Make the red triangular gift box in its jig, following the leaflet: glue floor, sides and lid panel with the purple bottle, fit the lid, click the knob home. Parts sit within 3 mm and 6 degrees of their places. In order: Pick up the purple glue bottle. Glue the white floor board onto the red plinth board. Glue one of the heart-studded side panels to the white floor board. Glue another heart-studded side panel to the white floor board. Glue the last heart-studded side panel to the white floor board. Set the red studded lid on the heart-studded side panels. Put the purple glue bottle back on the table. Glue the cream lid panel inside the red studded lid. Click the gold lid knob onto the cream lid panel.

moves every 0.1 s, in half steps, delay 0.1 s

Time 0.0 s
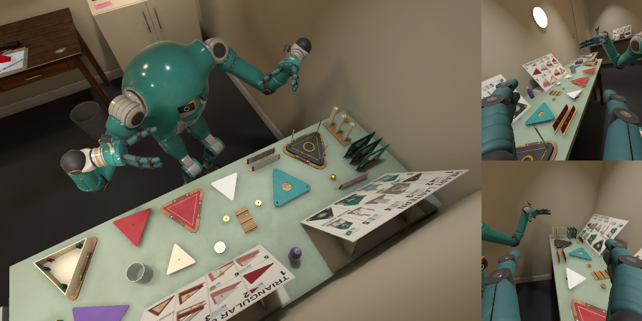C558 R426651365595508530530490405126t500425646i512574647m488574647e343714366 L528655434448507415420532551126t500575645i512426647m488426647e527714503

hold
R500496500e494492502 L500494500e502494506
R498484500e486478505 L498482500e503478518
R498468502e481460507 L498466502e504462526
R498454502498500498500e480448505 L498454502498500498500e502448526
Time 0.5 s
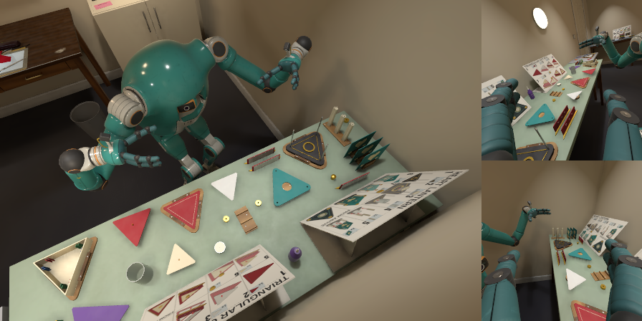C558 R426648365595507530530490405126t500425646i512574647m488574647e342711366 L528652434448507415420532551126t500575645i512426647m488426647e527712505

R500444502e482440501 L500444502e504440522
R500446500e486442499 L500444500e503440518
R498454500e490450503 L500452502e497446516
R498454502e492452505 L498454502500500500500e495448514
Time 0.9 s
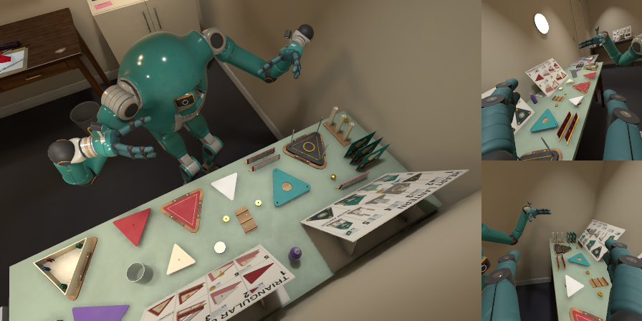C558 R426637365595507530530489405126t500425646i512574647m488574647e338699366 L527640434448507415421533551126t500575645i512426647m488426647e528700509

R498454502e492452505 L498454502e493446512
R500458500498500500500e491454507 L500458500e491448513
R500460500e491454509 L500458500500500498500e489448513
R500458500e491454509 L500458500e487446513
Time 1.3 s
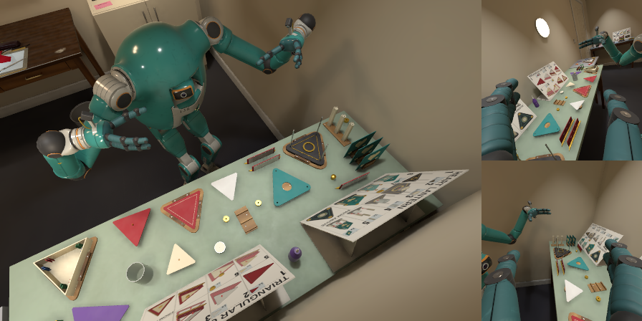C558 R425627365595507530530488405126t500425646i512574647m488574647e336689367 L527630434448507415421534551126t500575645i512426647m488426647e527688512

R500458500e491452509 L500458500500500500500e485444517
R502468498e489456513 L502468498e481448519
R502480496502502502500e489462519 L504484496502500502500e475454520
R504496494504502502500e489476513 L504502496e483474519
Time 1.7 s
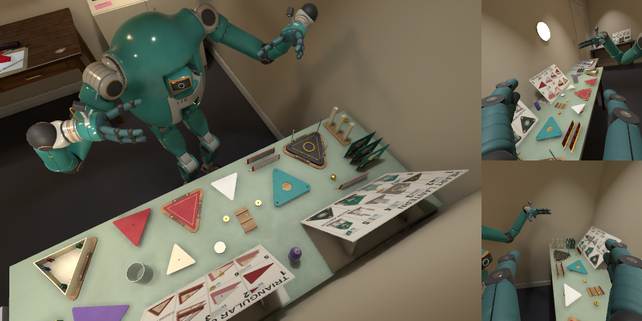C558 R425619365595507530530489405126t500425646i512574647m488574647e335678369 L527622434448507415421534551126t500575645i512426647m488426647e524677515

R504506496502500502500 L504508496502500502500
hold
hold
L498494502
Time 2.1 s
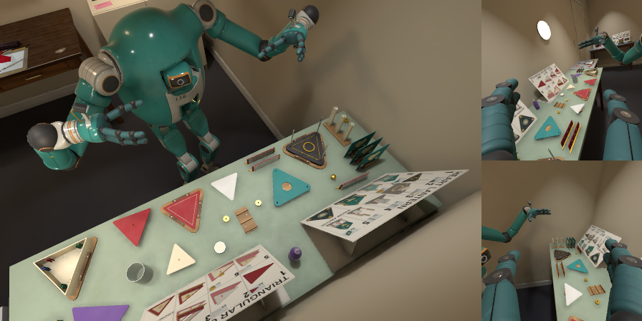C558 R426620364595507530530490405126t500425646i512574647m488574647e333676371 L528623433448507415420532551126t500575645i512426647m488426647e522674518

L498498502500498500500t500498500i500502500m500502500
R501510490499502508500 L505518484502492502500t500490500i500510500m500510500
R506526472499504516500 L511546463504484506500t500488500i500512500m500512500
R509546459496504526500 L514562447503478508500t500489500i500511500m500511500
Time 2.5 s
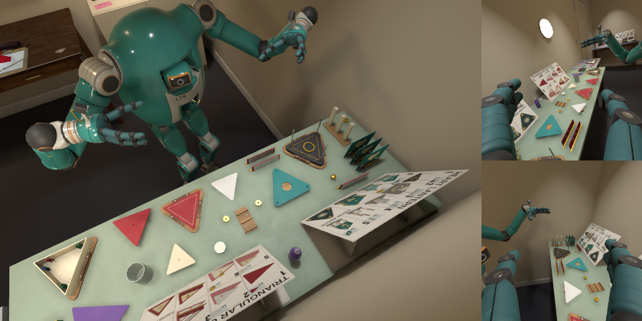C558 R426622363595511529530491405126t500425646i512574647m488574647e333675371 L529626431451507413418530548119t500569646i512433647m488433647e521674518

R509560457494506534500 L514564445503476508500t500492500i500511500m500511500
R511572461493508542500 L509544463504484504500t500494500i500511500m500511500
R512580467493508546500 L503518486t500495500i500511500m500511500
R512584473492508550500 L502502498500498500500t500494500i500511500m500511500
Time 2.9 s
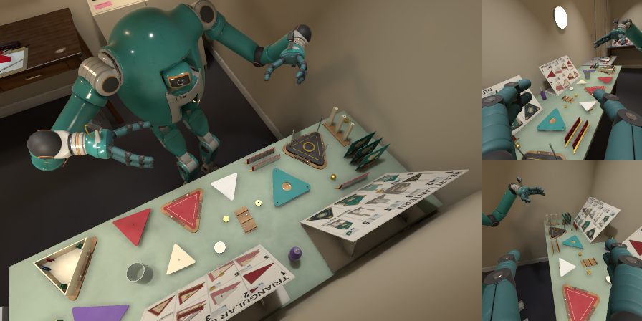C558 R429636354590537524528495404126t500425646i512574647m488574647e329667368 L531638422463508408411525538094t500558646i512447647m488447647e516682517

R512590477492510552500 Lt500493500i500511500m500511500
R512588479492510550500 Lt500492500i500511500m500511500
R512584479493510548500 Lt500491500i500505500m500505500
R512572479493508542500 Lt500491500i500505500m500505500
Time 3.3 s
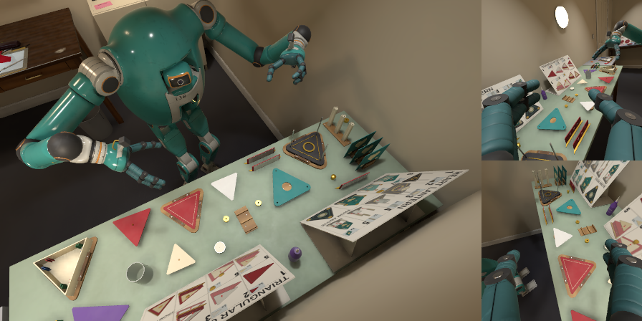C558 R431656349572568516523499403126t500425646i512574647m488574647e326653363 L531638422463508407411525537073t500549646i512460647m488460647e515682517

R509560481494506534500 Lt500491500i500504500m500504500
R507538488496504522500 Lt500492500
R502514496 Lt500496499i500506499m500506499
Lt500499500i500501500m500501500
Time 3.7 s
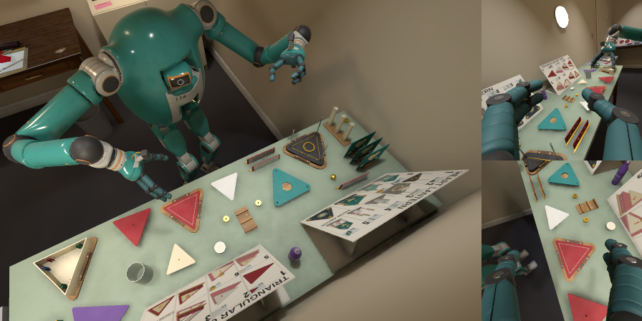C558 R432668346556582511519500402126t500425646i512574647m488574647e330641357 L532638422463508407411525537058t500539646i512464647m488464647e515682517

Lt500499500
Li500498500m500498500
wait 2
B503496499
B507490499
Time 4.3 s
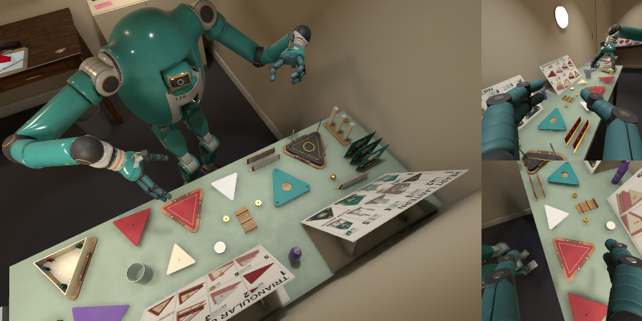C558 R432668346556582511519500402126t500425646i512574647m488574647e330641357 L531638422463508407411525538057t500538646i512464647m488464647e515682517

B511484498
B515479497
B518474496
B521470495
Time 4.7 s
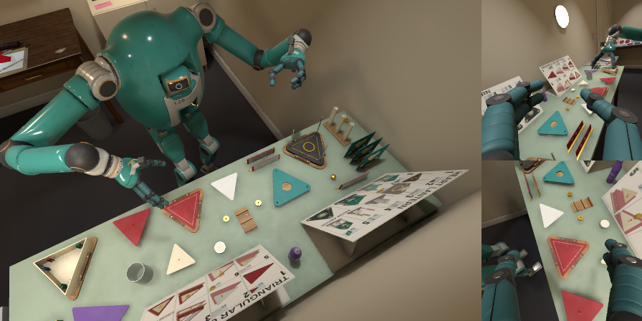C558 R430667338556582511518500402126t500425646i512574647m488574647e328641350 L531638414463508408411525538057t500538646i512464647m488464647e515682509

B524467495
B525465495
L500500498 B525464495
B525464494
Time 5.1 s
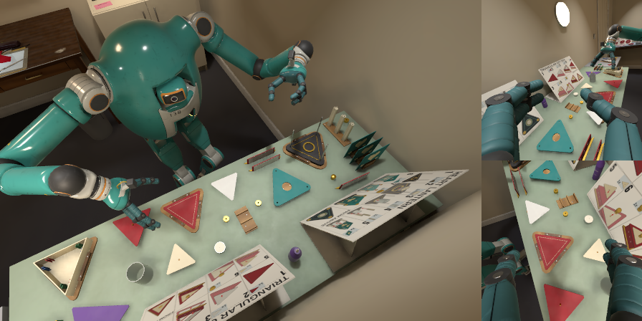C558 R427667321556582510517500401126t500425646i512574647m488574647e325641334 L529638395461508408412525539057t500538646i512464647m488464647e514682491

B525466494
B523468495
B521470496
B518474496
